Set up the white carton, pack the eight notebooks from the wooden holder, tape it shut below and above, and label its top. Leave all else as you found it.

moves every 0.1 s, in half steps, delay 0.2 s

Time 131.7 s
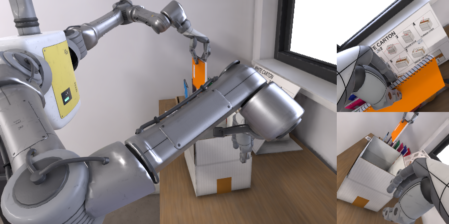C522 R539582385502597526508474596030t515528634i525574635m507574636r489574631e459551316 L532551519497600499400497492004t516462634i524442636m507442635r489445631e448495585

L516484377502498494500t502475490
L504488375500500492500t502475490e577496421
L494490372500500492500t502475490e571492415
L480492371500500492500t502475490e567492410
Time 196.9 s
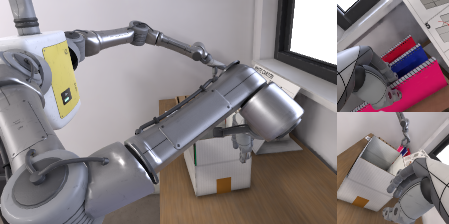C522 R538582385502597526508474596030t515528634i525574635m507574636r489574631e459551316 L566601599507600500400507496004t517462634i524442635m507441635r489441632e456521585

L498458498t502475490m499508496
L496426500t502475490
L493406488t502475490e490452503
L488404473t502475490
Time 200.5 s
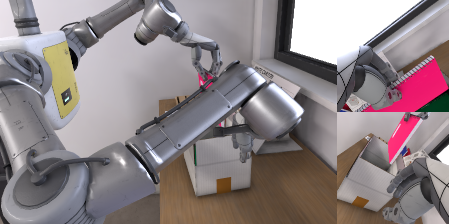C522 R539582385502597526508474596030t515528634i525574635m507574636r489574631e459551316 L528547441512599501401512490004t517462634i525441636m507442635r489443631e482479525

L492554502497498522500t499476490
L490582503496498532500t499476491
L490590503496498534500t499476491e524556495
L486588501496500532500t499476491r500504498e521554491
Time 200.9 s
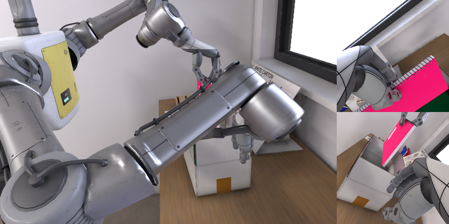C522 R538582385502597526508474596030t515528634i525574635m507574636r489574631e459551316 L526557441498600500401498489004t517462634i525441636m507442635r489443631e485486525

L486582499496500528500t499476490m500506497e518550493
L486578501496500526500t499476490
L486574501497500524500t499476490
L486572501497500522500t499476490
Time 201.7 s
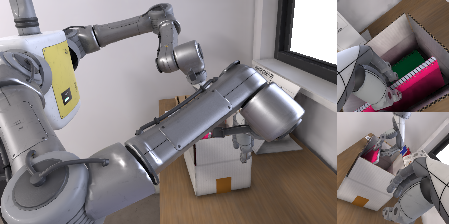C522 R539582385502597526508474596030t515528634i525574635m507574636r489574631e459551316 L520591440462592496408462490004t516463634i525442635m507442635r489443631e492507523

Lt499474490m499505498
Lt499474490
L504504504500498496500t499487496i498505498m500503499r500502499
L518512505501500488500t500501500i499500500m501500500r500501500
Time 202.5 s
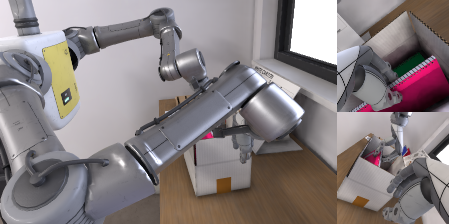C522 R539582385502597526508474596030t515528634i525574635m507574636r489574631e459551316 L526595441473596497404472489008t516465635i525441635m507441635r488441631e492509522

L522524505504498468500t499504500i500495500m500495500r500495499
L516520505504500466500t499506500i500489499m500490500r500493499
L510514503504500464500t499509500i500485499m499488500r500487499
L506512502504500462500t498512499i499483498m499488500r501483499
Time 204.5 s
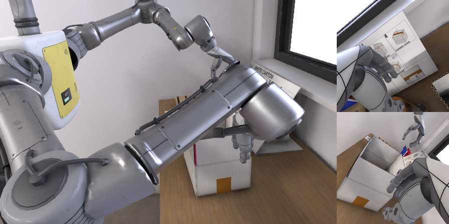C522 R539582385502597526508474596030t515528634i525574635m507574636r489574631e459551316 L550568498491600499401491489046t513480634i525418635m507418635r489417631e472495563

L530492632501500490500e457508551
L528494633501502488500
L526496633501504488500
L526496633501504488500
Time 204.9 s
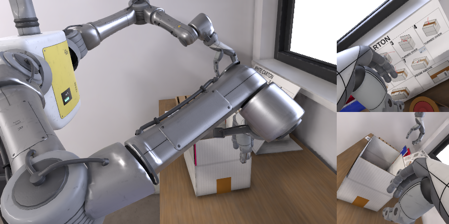C522 R539582385502597526508474596030t515528634i525574635m507574636r489574631e459551316 L558567526497600499401497490046t513480634i525418635m507418635r489417631e462496575

L524498633501502486500e466518534
L524498633501502486500e474514526
L524498633501504486500e479512519
L524500631501504488500
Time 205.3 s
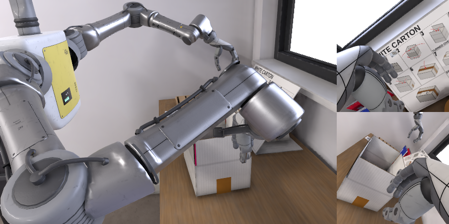C522 R539582385502597526508474596030t515528634i525574635m507574636r489574631e459551316 L564567554506600500400506492046t513480634i525418635m507418635r489417631e453499583

L524502629501502488500
L526508623501502486500
L527524609501502488500
L525544587
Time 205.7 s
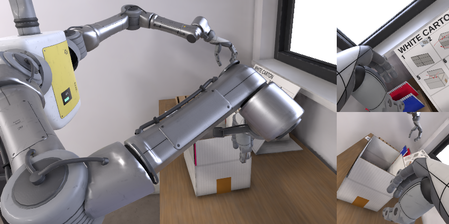C522 R539582385502597526508474596030t515528634i525574635m507574636r489574631e459551316 L570568581514599500401514495046t513480634i525418635m507418635r489417631e451503586

L526564567
L527576552
L522564537
L509534515
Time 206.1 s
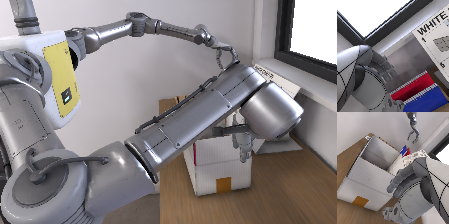C522 R539582385502597526508474596030t515528634i525574635m507574636r489574631e459551316 L577580598517599500402517496046t513480634i525418635m507418635r489417631e458514583

hold
hold
hold
hold
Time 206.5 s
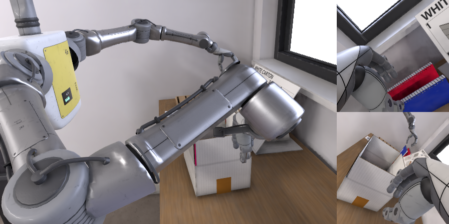C522 R538582386502597526508474596030t515528634i525574635m507574636r489574631e459551315 L578584600517599500402517496046t513480634i525418635m507418635r489417631e460518582

hold
L498500494
hold
L496496494
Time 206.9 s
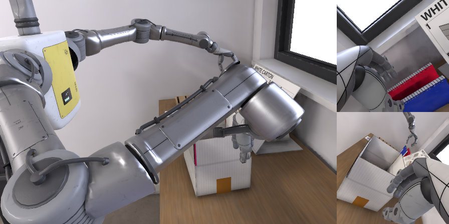C522 R539582385502597526508474596030t515528634i525574635m507574636r489574631e459551316 L578585599517599500402517496046t513480634i525418635m507418635r489417631e460518581

hold
hold
L496516498m500501500e511512491
L496534496t501496500i500504500m500504500r500504500e511520489
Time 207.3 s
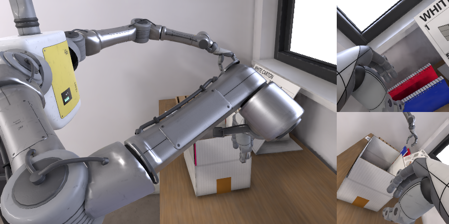C522 R539582385502597526508474596030t515528634i525574635m507574636r489574631e459551316 L578584599517599500402517496046t513480634i525418635m507418635r489417631e460518581

L496544496m500505500r500505500e515528489
L496544498t501496500i500504500m500505500r500505500e517530489
L496540498t501496500i500504500m500505500r500505500
L498532498i500504500m500505500r500505500
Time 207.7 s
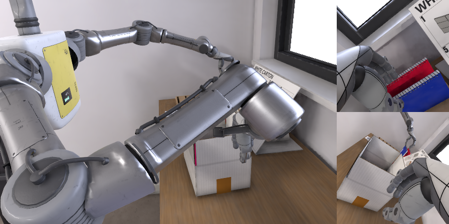C522 R539582385502597526508474596030t515528634i525574635m507574636r489574631e459551316 L578593599517599500402517496038t514477634i525422635m507423635r489422631e462522580

L498524498t501496500i500504500m500505500r500505500
L498518498t501496500i500504500m500505500r500505500
L498512498i500504500m500505500r500505500
L500508498t501496500i500504500m500505500r500505500
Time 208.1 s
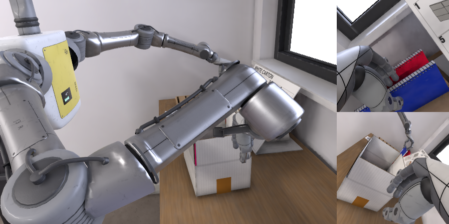C522 R539582385502597526508474596030t515528634i525574635m507574636r489574631e459551316 L578600599517599500402517496026t515472634i525428635m507430635r489429631e463526579

L498506496t501496500i500504500m500505500r500505500
L498504496t501496500i500504500m500505500r500505500
L496502498t501496500i500504500m500505500r500505500
L496502498t501496500i500504500m500505500r500505500
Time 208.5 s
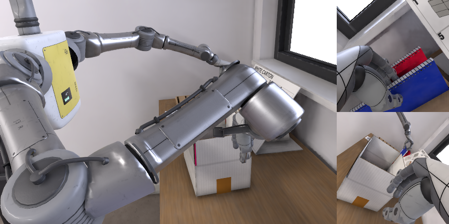C522 R539582385502597526508474596030t515528634i525574635m507574636r489574631e459551316 L579601599517599500402517496017t516468634i525432635m507436635r489435631e464528578

Lt501496500i500504500m500505500r500505500
L496500498t501496500i500504500m500506499r500505500
L496500498t500501500i500504500m500501499r500505500
L496502498i500504500r499500500
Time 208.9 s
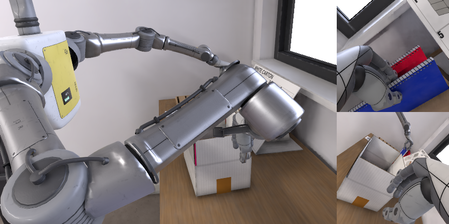C522 R539582385502597526508474596030t515528634i525574635m507574636r489574631e459550316 L579602599517599500402517496009t516464634i525437635m507441636r489440632e464528578

Li500505500
Li500505500
Lt500498500i500501500r500501500
Lt501488497i499504498m500502499r501502499
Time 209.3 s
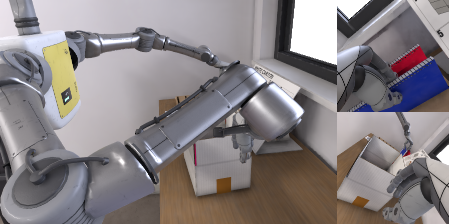C522 R539582385502597526508474596030t515528634i525574635m507574636r489574631e459551316 L579603599517599500402517496008t516466634i525442636m507441635r488441632e464529578

Lt502479493i498509495m499505498r501503499
Lt503474490i497513494m499507497r500504498
L494494498t502476491
L494492498t502476491m500507497
Lt502476491
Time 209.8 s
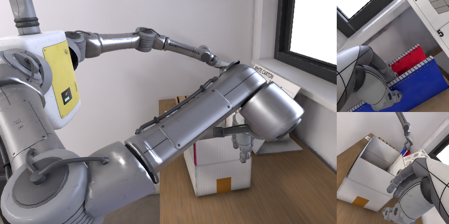C522 R539582385502597526508474596030t515528634i525574635m507574636r489574631e459551316 L579603599517599500402517496004t516462634i525442635m506442635r489441631e464529578

Lt502476491
Lt502477491
Lt502477491
L496488496t502477491
L496474496t502477491
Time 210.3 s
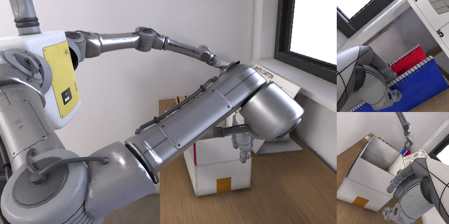C522 R539582385502597526508474596030t515528634i525574635m507574636r489574631e459550316 L579602599517599500402517496004t516462634i525442635m506442635r488441631e464529578

L496450498t502477491
L494426498t501477491
L492404498500500502500t501477491m500508496e498448504
L490394497500500506500t501477491
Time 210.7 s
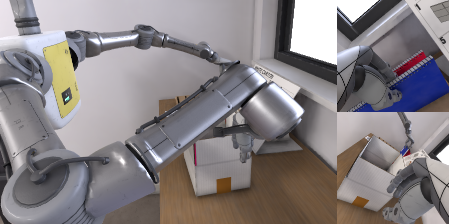C522 R539582386502597526508474596030t515528634i525574635m507574636r489574631e459550315 L579593599517599500402517496004t516462634i525442635m506442635r488441631e462523580

L486386497501500512500t501477491i498514494
L482380497499500518500t501477491m499507497
L477384483497500520500t501477491i497513494
L474402462499500518500t501476491e505444484
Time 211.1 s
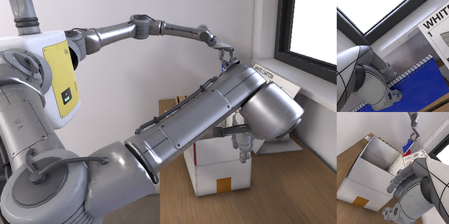C522 R539582385502597526508474596030t515528634i525574635m507574636r489574631e459551316 L576571599510600500401510496004t516463634i526442635m507442635r488442631e460511581

L468428432501500514500t501476491e488442495
L462454400500498508500t501476491e470448508
L458476376t501476491r500502500e467458512
L458486368498498500500t501476491e474466508
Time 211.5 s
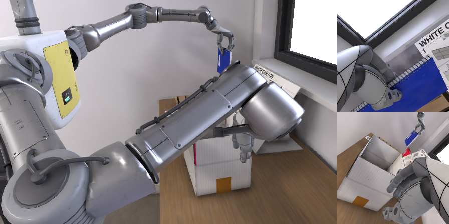C522 R539582385502597526508474596030t515528634i525574635m507574636r489574631e459551316 L570555586500600500400500495004t516462634i524442635m507443635r488443631e455498581

L458488366498496500500t501476491
L458488366t501477490r500503499
L458488366498498502500t500477490
L460486366498498502500t500476491e517480479
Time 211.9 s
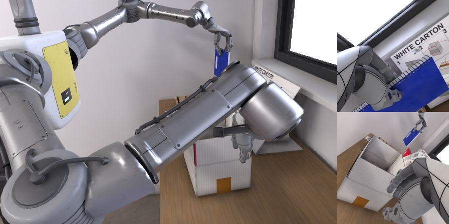C522 R539582385502597526508474596030t515528634i525574635m507574636r489574631e459551316 L561553559501600500400501493004t516462634i524442635m507442635r488443631e450492583

L460486364500498502500t500476491e524478472
L458486364500498502500t500476491e532482468
L458488366498498500500t500476491e538482462
L458490368498496500500t500476491e541480455
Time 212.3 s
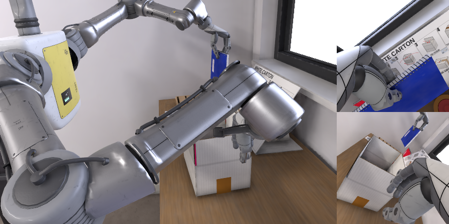C522 R539582385502597526508474596030t515528634i525574635m507574636r489574631e459551316 L553550531500600500400500491004t516463634i524442635m507443635r488443631e453487579

L460488368t500476491e547480447
L460490366500498500500t500476491e550482441
L460490366500500498500t500476491e552484435
L460492368500500496500t499476491i499513495e554486429
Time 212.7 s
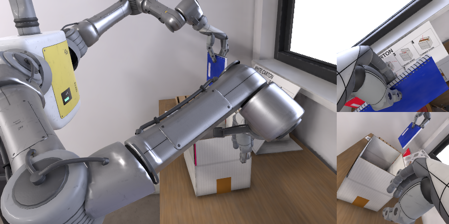C522 R539582385502597526508474596030t515528634i525574635m507574636r489574631e459551316 L545548503501600500401501488004t516463634i524442635m507443635r488443631e461483569

L458494370500500494500t499476491m499507496e553486421
L458496370502500492500t499476491e553486411
L460496368502502492500t499476490i497512495e550486401
L460496368500502494500t499476490i497511495e547490393
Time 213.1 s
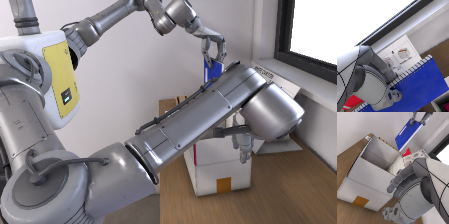C522 R539582385502597526508474596030t515528634i525574635m507574636r489574631e459551316 L537547475506600501401506488004t516463634i526443635m506443635r488443631e472479553

L460496370500500494500t499476491e541490387
L460496372500500494500t499476491e535492382
L468496400500500494500t499476491i497512495e524496404
L481498451t499476491
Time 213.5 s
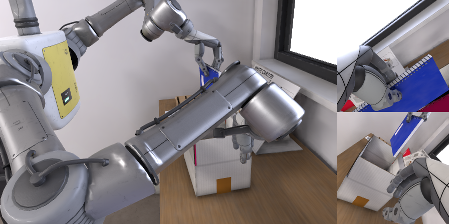C522 R539582385502597526508474596030t515528634i525574635m507574636r489574631e459551316 L529547447510599501401510488004t516463634i525442635m506443634r488443631e480476529

Lt499476491
Lt499476491
Lt499476491
Lt498476491
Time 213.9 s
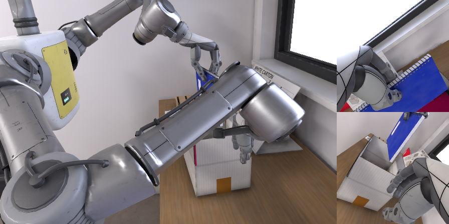C522 R539582385502597526508474596030t515528634i525574635m507574636r489574631e459551316 L527547441512599501401512488004t516463634i524442635m506443634r488444631e481476523

Lt498476491
L498496502t498476491
Lt498476491
Lt498476491
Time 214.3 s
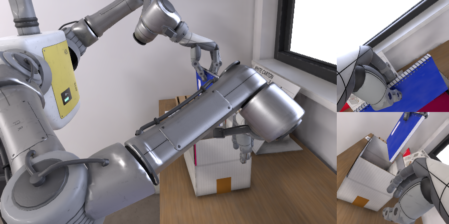C522 R539582385502597526508474596030t515528634i525574635m507574636r489574631e459551316 L527547440512599501401512488004t516463634i524442635m506443634r488444631e481476523

Lt498476491
Lt498477491
L496504502500500502500t497477491
L494532502499500514500t497476491
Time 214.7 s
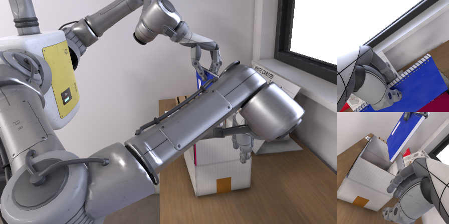C522 R539582385502597526508474596030t515528634i525574635m507574636r489574631e459551316 L527547441512599501401512488004t516463634i524442635m506443634r488444631e481476524

L492564502498502526500t497476491
L492580500496502532500t497477491
L490582501496500534500t497477491e522552497
L488580501496500532500t497477491e520550495
